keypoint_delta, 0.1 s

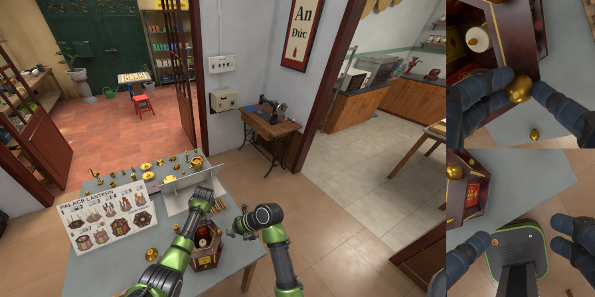R 80 745 353, 0 99 17, 100 0 2, 53, tips 0 -36 145, 12 35 146, -12 34 146. L -83 857 496, -1 98 -18, 7 18 98, 16, tips 0 18 145, 12 -15 147, -12 -17 147. Base. Head -6 38. Camera 1841, 0 62 79, 100 0 0

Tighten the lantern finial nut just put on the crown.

R500500500495500500504500500i500500500m500500500 L498499500500501503510499494t500502500i500497500m500498500 B500500500
